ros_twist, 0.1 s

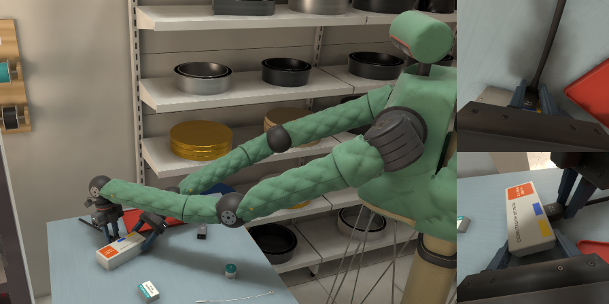R 872 407 28, 25 74 -62, 94 -34 -2, 78. L 968 436 29, -19 4 -98, -21 -98 0, 27. Camera 2 1454 1094, 39 -80 -45, -89 -46 5

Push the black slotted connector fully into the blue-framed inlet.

right_twist: {linear: {x: 0.000, y: -0.001, z: 0.000}, angular: {x: 0.00, y: 0.00, z: 0.00}}
right_gripper: {position: 0.066}
left_twist: {linear: {x: 0.001, y: 0.000, z: 0.000}, angular: {x: -0.02, y: 0.01, z: 0.01}}
left_gripper: {position: 0.022}
